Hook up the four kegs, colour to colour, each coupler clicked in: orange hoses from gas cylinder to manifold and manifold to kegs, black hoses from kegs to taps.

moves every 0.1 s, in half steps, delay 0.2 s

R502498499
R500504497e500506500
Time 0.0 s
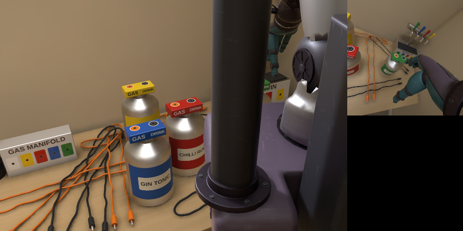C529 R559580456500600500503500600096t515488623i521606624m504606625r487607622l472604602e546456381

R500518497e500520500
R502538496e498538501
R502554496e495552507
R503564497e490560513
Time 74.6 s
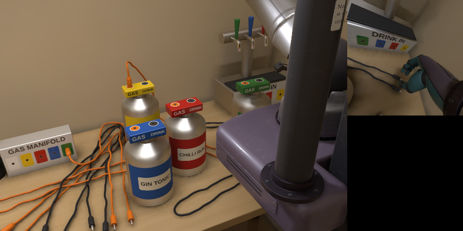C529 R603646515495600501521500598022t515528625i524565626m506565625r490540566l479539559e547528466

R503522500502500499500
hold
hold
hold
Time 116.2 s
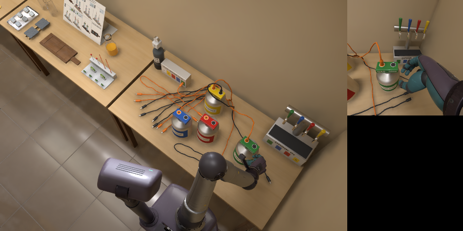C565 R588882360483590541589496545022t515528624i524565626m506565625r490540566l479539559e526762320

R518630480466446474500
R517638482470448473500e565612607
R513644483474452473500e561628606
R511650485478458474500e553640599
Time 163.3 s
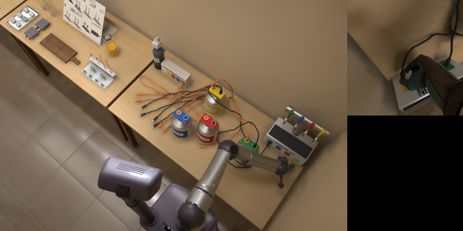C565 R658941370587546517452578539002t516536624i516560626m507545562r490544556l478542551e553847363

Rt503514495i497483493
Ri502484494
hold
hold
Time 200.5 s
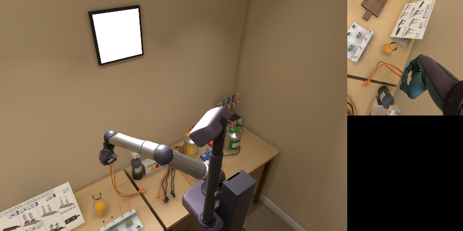C536 R400774505529589534412539472000t518535607i519550609m507545562r490543555l478542551e484706455

R482584482e474540498
R486580487e477538499
R488568490
R491552491
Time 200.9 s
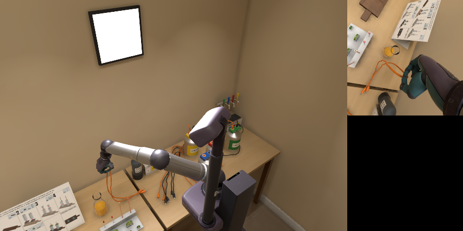C536 R395787500529589534412539472000t518535607i519550609m507545562r490543555l478542551e480712454

R496536493
R498520496
hold
hold
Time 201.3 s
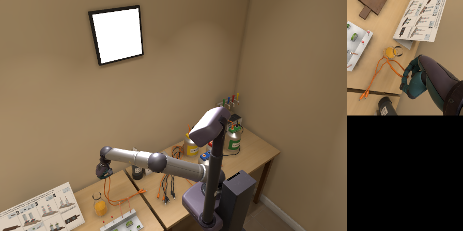C536 R393797499529589534412539472000t518535607i519550609m507545562r490543555l478542551e478717453

R504500500
hold
hold
R500500509501500502500
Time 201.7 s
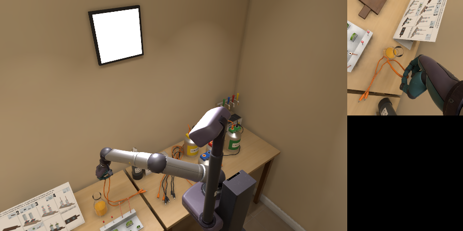C536 R393798499529589534412539472000t518535607i519550609m506545562r490543555l478542551e477717453

R498502519500502504500
R494506537498504505500
R490508550497506508500
R487512570498506510500
R483518581498508514500
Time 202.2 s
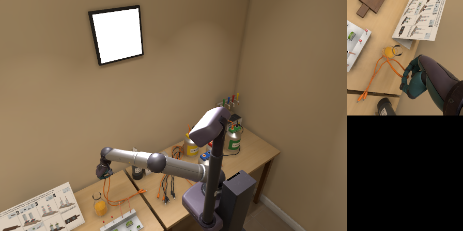C536 R392799501527590534412538472000t518535607i519550609m507545562r490543555l478542551e477718455

R483534581498508514500
R484552574498510517500
R486566564498508517500
R487576558498508517500t501511494i502490492
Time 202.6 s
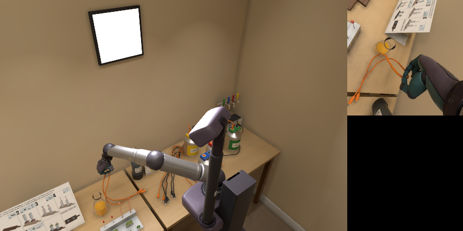C536 R388803515523592532408531476000t518535607i519550609m507545562r490543555l478542551e474723464

R488580556497508515500t501510495i502490493e485548553
R488584556497510515500t501512494i502489492e487552554
R488586551498510517500t501511494i502490492
R487588545498510517500t501513493i502488491
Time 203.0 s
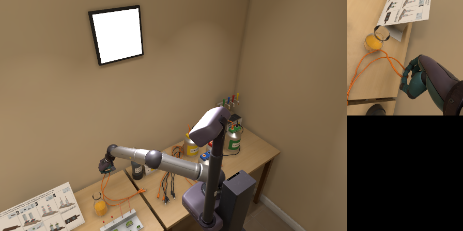C536 R386814523517594530405523480000t518535607i520550608m506545562r490543555l478542551e472728470

R486590534498508517500t501515492i503487490
R488592524498508517500t501516491i503486489
R487596518498508517500t502518489i504484487
R488596515499510516500t502520488i504483486
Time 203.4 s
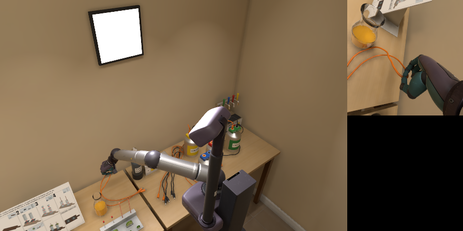C536 R383829531510596527402515485000t518535607i520550608m506545562r490543555l478542551e470737478

R488598515498510514500
R488598515498510517500
R490598512498508517500
R497598511498508517500e510580540
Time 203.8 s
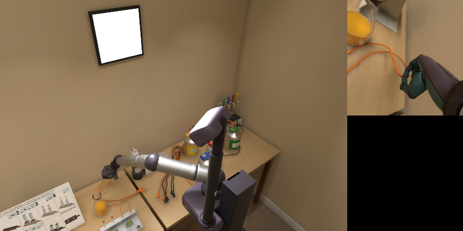C536 R380845534504597526401506490000t518535607i519550609m507545562r490543555l478542551e469748483

R499588507498508514500e510576537
R501576506497508513500
R499556503498506510500
R501540502499504507500t502517489i504484487
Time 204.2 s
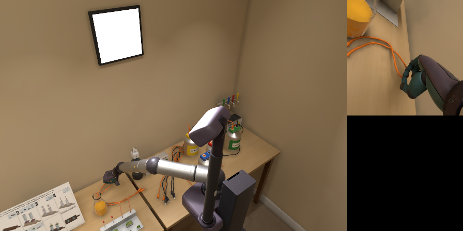C536 R378861536497597525400498494000t518535608i519550609m507545562r490543555l478542551e470761489

R502522499t502516490i504486488
Rt501511494i502489492
R504502500t501510495i502490493
hold
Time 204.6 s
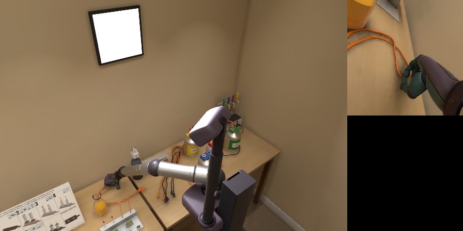C536 R378869536493597524400494497000t518535607i519550609m507545562r490543555l478542551e471769491

hold
Rt501510494
Rt501506496i501496495m500499503r500499502l500499501
Rt500499499i499508498m500498507r500499504l501497503
Rt499492499i497516499m500499507r500496507l501498507
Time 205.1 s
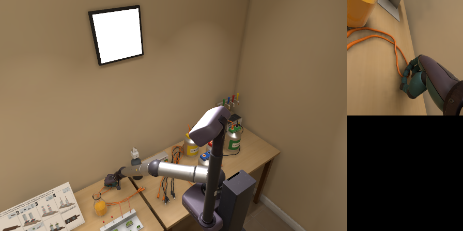C536 R378869536493597524400493497000t518535608i520550609m506545563r490543556l478542551e472769491

Rt499490500i497517500m500499508r500498505l500499505
Rm500500506l500500503
Rt500497500r500500502l500500502
Ri500501500r500500502
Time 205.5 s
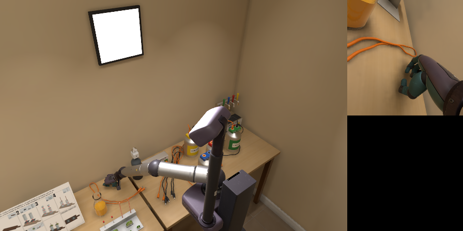C536 R378869536493597524400493497012t517528606i517566608m507543571r490540562l478539557e472769491

Rr500500502
Rr500500502l500500502
Rr500500502
R504488498
R504476498
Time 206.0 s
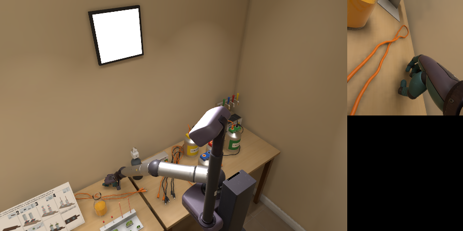C536 R378869536493597524400493497015t517526606i517568608m507544574r490540565l478539559e472769491

R506456499
R512436498
R521414498
R533398494
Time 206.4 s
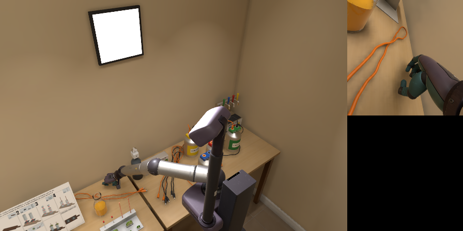C536 R378866536493597524400493497015t517526606i517568608m507544574r490540566l478539560e471766491

R550378492500494500500
R568362487500488500500e547330539
R588348484500482500500
R609342480498478501500
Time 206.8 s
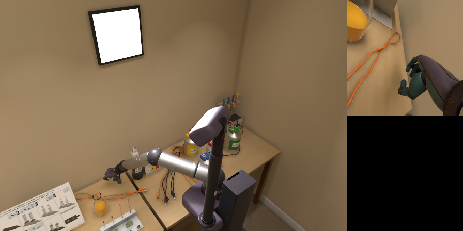C536 R383849536492597524400493496015t517526606i517568608m507544574r490540566l478539560e472746492

R628338477497478499500
R644340473499476498500e625328507
R656344471499478498500
R665352471499478498500
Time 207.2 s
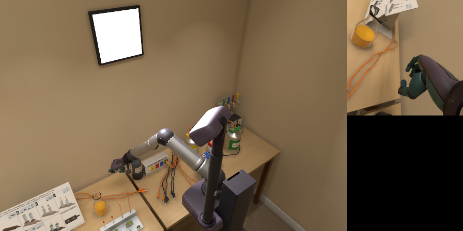C536 R402820532488597523402492484015t517526606i517568608m507544574r490540566l478539560e491709501

R670362473499480498500
R672372472499480498500
R664386474499482498500
R652400476499484498500
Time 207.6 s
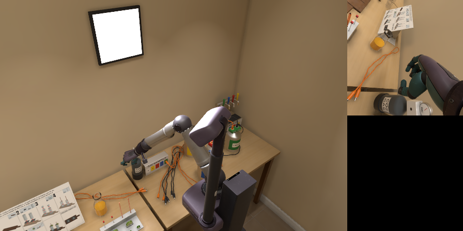C536 R425800528486596522404492473015t517526606i517568608m507544574r490540566l478539560e509691497

R629420479496488497500
R604440484496490497500
R569462489
R538480496499496498500
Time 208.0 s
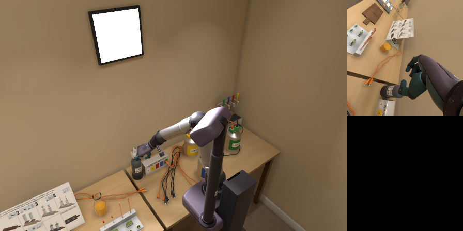C536 R448784524484596521407492465015t517526606i517568608m507544574r490540566l478539560e529677485

hold
hold
hold
hold
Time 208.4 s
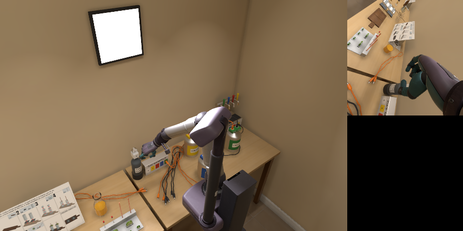C536 R454781523484597520407493463015t517526606i517568608m507544574r490540566l478539560e536674481

B496500500
B485499499
B469498498
B458498498
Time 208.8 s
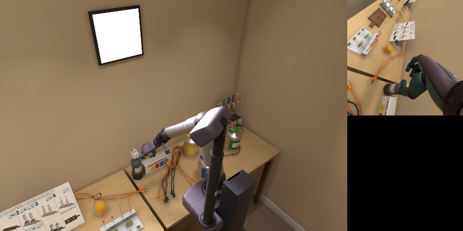C536 R454781523485597520407493463015t517526606i517568608m507544574r490540566l478539560e536674480

B458498498
B469498499
B486499500
hold
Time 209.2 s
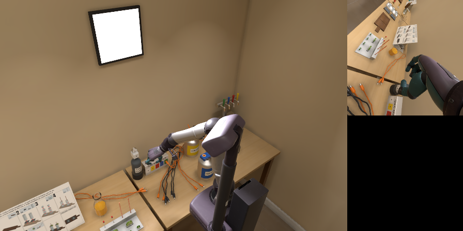C536 R466780508484597521407493463015t517526606i517568608m507544574r490540566l478539560e547674466

hold
hold
hold
hold
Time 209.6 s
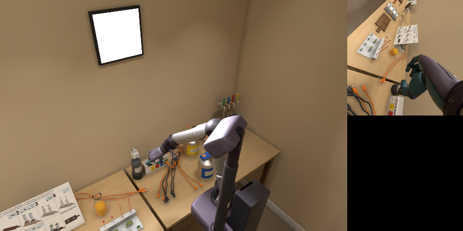C536 R465781509485597520407493464015t517526606i517568608m507544574r490540566l478539560e547674466

hold
hold
hold
Rt500498504i500503506m499500504
Rt500488513i500515515m499505523
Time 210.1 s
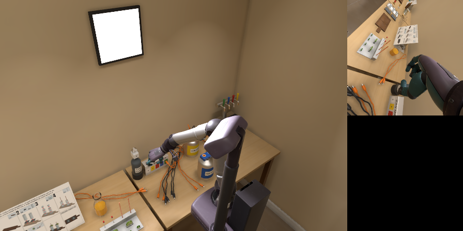C536 R466780509485597520407493464015t517526606i517568608m507544574r490540566l478539560e547674466

Rt500474517i502529517m498528544
Rt500468513i503529510m499552545
Rt500473504i505521502m500551528
Rt498485499i505510499m503536508
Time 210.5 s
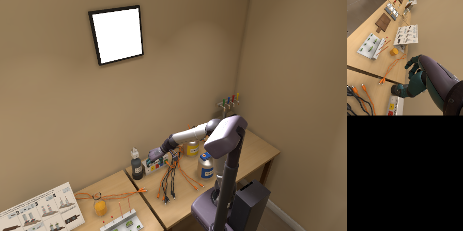C536 R466781509485597520407493464049t517509622i518591625m504556608r490540566l478539560e547674466

Rm502519500
hold
hold
R504496503495512503500t500505501i501494500m500493500
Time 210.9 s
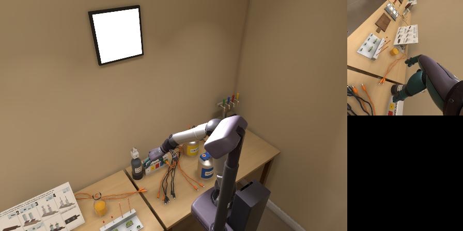C536 R466780509485597520407493464096t516488623i523604625m506604625r490540566l478539560e547674466

R503496505489526506500t500512501i501488500m500488500
R504502512481544507500t500515501i500488500m500488500
R505510518475556508500t499513500i500489500m500488500
R508524525470566507500t499512500i500487500m500488500
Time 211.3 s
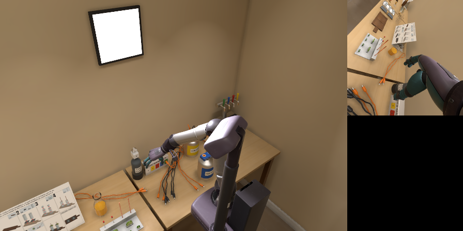C536 R466780509485597518405490471085t516496624i524595625m506597625r490540566l478539560e547674466

R514534531466572504500t500513500i500487500m500488500
R520544535465576502500t500513500i500488500m500488500
R526552536466578500500t500511500i500488500m500488500
R532558535468578499500t500510500i500488500m500488500
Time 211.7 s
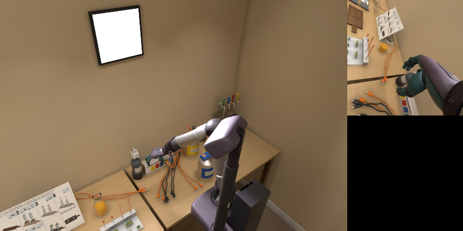C536 R467784513486599507402485509055t515512624i524580625m506583625r490540566l478539560e547675467

R537564537469578496500t500509500i500493500m500488500
R545568535470578495500t500509500i500495500m500495500
R551572534472578494500t500503500i500497500m500495500
R559574530474578493500t500503500
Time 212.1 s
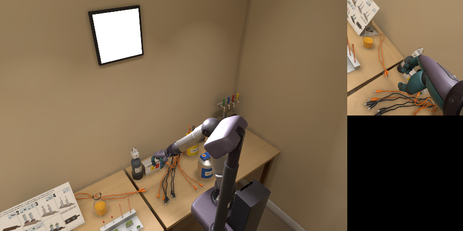C536 R471794518487599494415492553029t515524624i524568625m506568625r490540566l478539560e543676471

R564576528475578491500t501505499i499496499m500495499l501500499
R569576525478580489500t500501500i500499500m500499500l501500500
R575578524480580488500t500501500
R581578521484580486500i500502500
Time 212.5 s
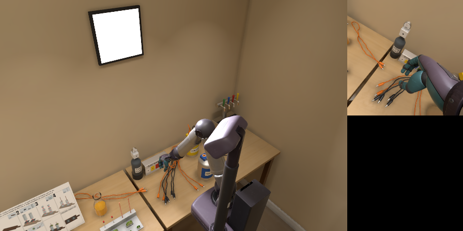C536 R482808524486598483451508587019t515529624i523564625m506564625r490540566l479539559e532681473

R586576518486578487500i500501500
R591574516490578485500
R596572511494578483500
R599570509497578481500
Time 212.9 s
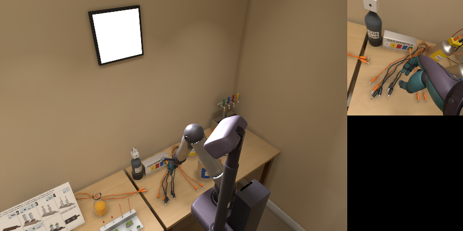C536 R493819526485597481488518598021t515529624i523565625m506565625r490540566l479539560e522686471

R600568507499576480500
R605568507503574480500
R608570505507574478500
R610576504510570477500e413608498
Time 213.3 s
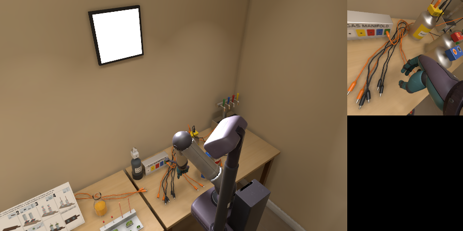C536 R509831528487598484532519593022t515529624i524565625m506565625r490540566l479539560e508695469

R607580506515566477500e416624503
R594586508516552478500
R573588507513538482500
R550580506510522488500
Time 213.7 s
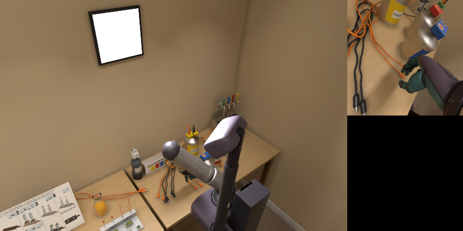C536 R526844529495600494567508574022t515529624i524565625m506565625r490540566l479539560e494712469

R531568504505512493500
R517544502
hold
hold
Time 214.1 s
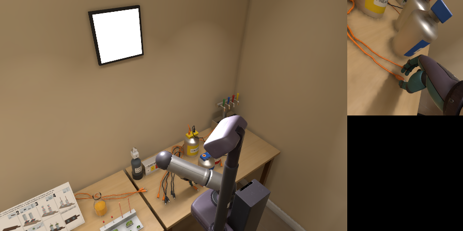C536 R534856530502600499577499564022t515529624i524565625m506565625r490540566l479539560e485731471

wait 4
R500500500
hold
hold
hold
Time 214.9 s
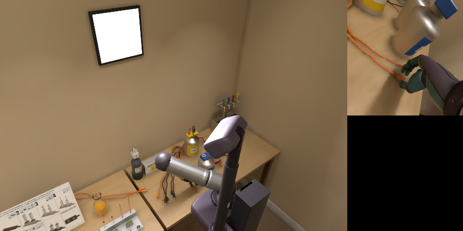C536 R534858531502600499577499564022t515529624i524565625m506565625r490540566l479539560e484734471

R509506500
R513512500
R517522502
R517526502499502503500
R514530502
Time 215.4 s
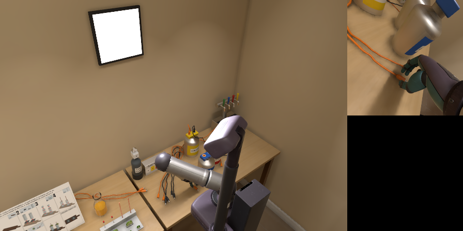C536 R535859531502600499577499564022t515529624i524565625m506565625r490540566l479539560e484735472

R511530499
R506528499
R503524501
R503518501
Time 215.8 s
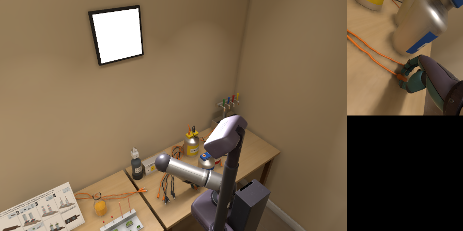C536 R537864531501600499577500563022t515529624i524565625m506565625r490540566l479539560e484740474

R502514499
R502508499
hold
hold
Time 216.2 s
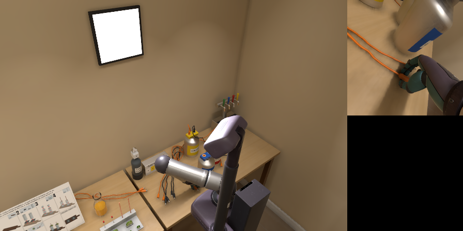C536 R537867531501600499577500563021t515529624i524565625m506565625r490540566l479539560e483743475

R502502499t500505500i500496500m500495500
R502500499
Ri500495500m500495500
Rt500506500i500495500m500495500
Rt500506500i500495500m500495500
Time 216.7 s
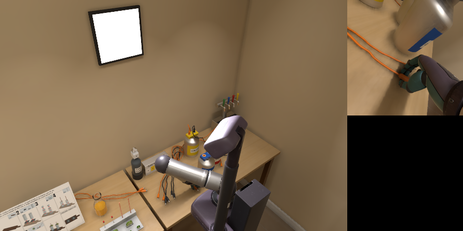C536 R537867531500600499577500563018t515530625i524563625m506562626r490540566l479539560e483743475

Rt500501500i500495500m500499500
Rt501508497i499498499m500497498
Rt502520493i498493497m499492495r500500498l500500498
Rt503530488i498489495m499487493r500500497
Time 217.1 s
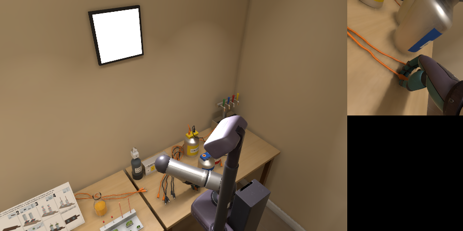C536 R537867531501600499577500563013t515531626i524559626m506559626r490540566l479539560e483743475

Rt503531487i498486494m499486493l501500497
Rr500500497l501500497
Rr500500497
Rl500500498
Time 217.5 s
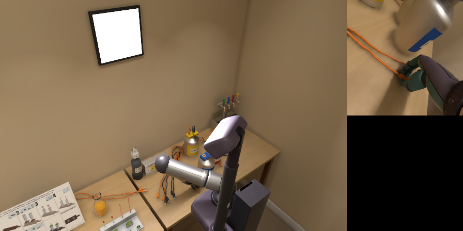C536 R537867531501600499577500563010t515533624i524558625m506558625r490540563l479539558e483743475

Rr500500497l500500498
R502486499
R503460501r500501497l500501498
R500424504
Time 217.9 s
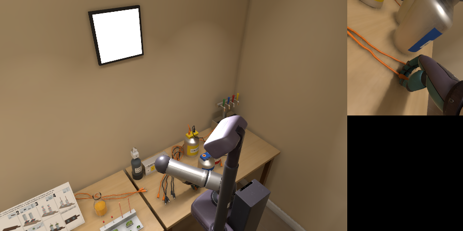C536 R537867531501600499577500563009t515534624i524558625m506558625r490540560l479539554e483743475

R498390510
R492366520r499501498l500501498
R488352533
R485348549e575356488
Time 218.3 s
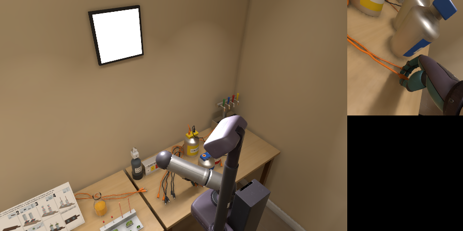C536 R537855532501600499577500563009t515534624i524558625m506558625r491541558l479540553e485733474

R483352567r500502499l500501499e582368498
R485360584e586388510
R492368601e583410522
R506376607506500503500e575428524
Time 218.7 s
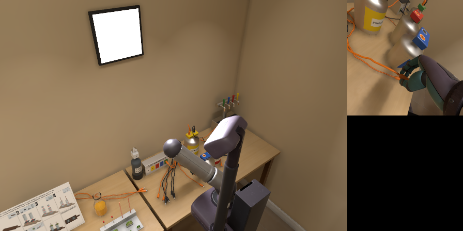C536 R533828542501600499577500563009t515534624i524558625m506558625r490543556l478542551e500705472

R523386610517500511500
R540402599532500522500
R554422582547500534500
R563442564558500542500
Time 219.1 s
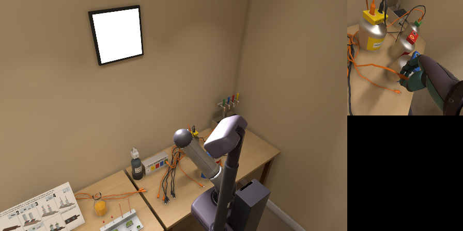C536 R535809560496600506577500563009t515534624i524558625m506558625r490543556l478542551e511695475

R570458549565500547500
R577470539568502548500
R584480531569502550500
R590486526569502550500e480574596
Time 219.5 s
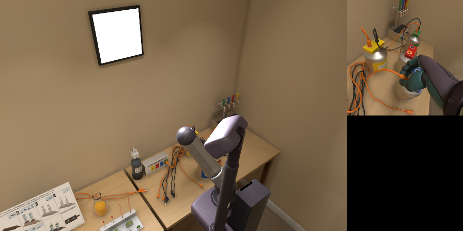C536 R543802570476591533578498563009t515534624i524558625m506558625r490543556l478542551e513693475

R598494519570502549500
R601500517570502547500
R606506517570500547500
R605512524568500548500e577638674
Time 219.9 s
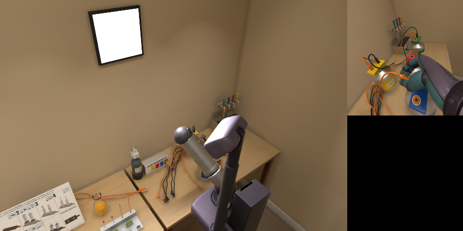C536 R558799576453559566579495560009t515534624i524558625m506558625r490543556l478542551e510707494

R603520534568500548500e597646661
R583524552559500544500e595628627
R552524570543500532500e575594583
R518518578528500519500e545556544
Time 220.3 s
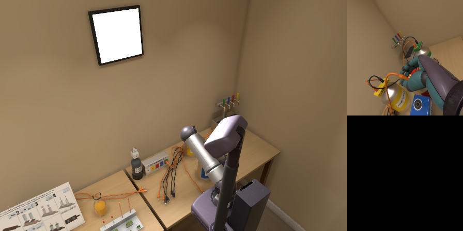C536 R573799583444518580581494558009t514534624i524558625m506558625r490543556l478542551e523729520

R494512571e515526517
R484506551
hold
R492500511
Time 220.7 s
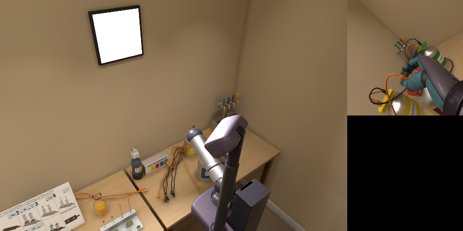C536 R575801593442504582581493558009t514534624i524557625m506558625r490543556l478542551e529736525

hold
hold
hold
hold
